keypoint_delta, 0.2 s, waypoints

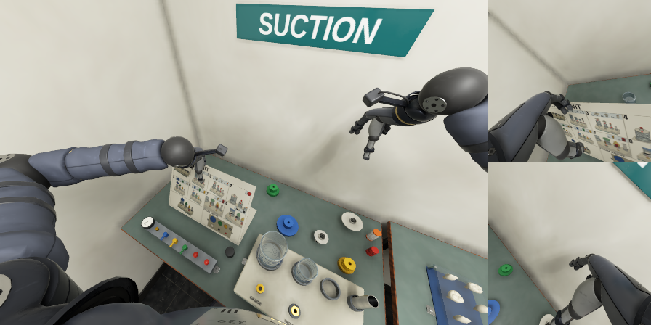R 348 313 377, -1 100 0, 18 0 98, 96, tips 15 -12 123, 23 106 124, 6 106 125, -10 40 66, -21 39 60. L -157 458 387, 0 100 0, 16 0 -99, 64, tips 15 -7 125, 24 -86 125, 6 -86 125, -10 -41 66, -21 -39 60. Base. Camera 1540, 0 73 68, 100 0 0

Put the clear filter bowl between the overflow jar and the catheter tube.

R500500500500500500500500500t500500500i500500500m500500500r500500500l500500500 L500500500500500504501500495t500500500i500500500m500500500r500500500l501500500 B500500564
